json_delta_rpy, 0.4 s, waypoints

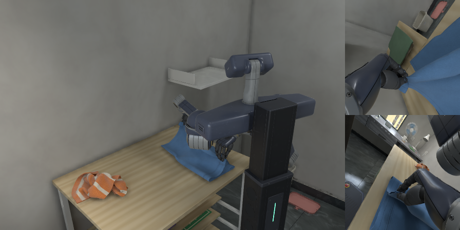R 259 -33 885, -7 30 -95, -23 92 31, 0, tips 16 38 125, 22 51 126, 9 52 125, -13 47 122, -27 49 109. L 671 -14 933, 39 14 -91, -24 97 5, 0, tips 14 -40 125, 22 -52 126, 3 -49 126, -12 -47 122, -27 -49 109. Base. Camera -874 757 1735, 84 -37 -39, -41 -91 -3

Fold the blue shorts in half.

{"right": {"position": {"x": 4.2, "y": -19.8, "z": -22.7}, "rotation": {"roll": 1.3, "pitch": 0.8, "yaw": -0.2}, "thumb": {"thumb_x": 5.7, "thumb_y": 42.1, "thumb_z": -24.3}, "index": {"index_x": -3.5, "index_y": -25.4, "index_z": -13.2}, "middle": {"middle_x": -3.9, "middle_y": -12.9, "middle_z": -7.1}, "ring": {"ring_x": 0.0, "ring_y": 0.2, "ring_z": -0.3}, "little": {"little_x": -0.3, "little_y": 0.2, "little_z": 0.0}}, "left": {"position": {"x": 7.9, "y": -31.9, "z": -37.1}, "rotation": {"roll": 0.7, "pitch": -0.8, "yaw": 0.0}, "thumb": {"thumb_x": 7.6, "thumb_y": -41.2, "thumb_z": -24.4}, "index": {"index_x": -3.3, "index_y": 27.1, "index_z": -14.0}, "middle": {"middle_x": 2.4, "middle_y": 11.6, "middle_z": -6.3}, "ring": {"ring_x": 0.0, "ring_y": -0.3, "ring_z": 0.0}, "little": {"little_x": -0.3, "little_y": -0.2, "little_z": 0.0}}, "base": {"forward": 0.5, "left": -0.2, "turn_left": 0.0}}
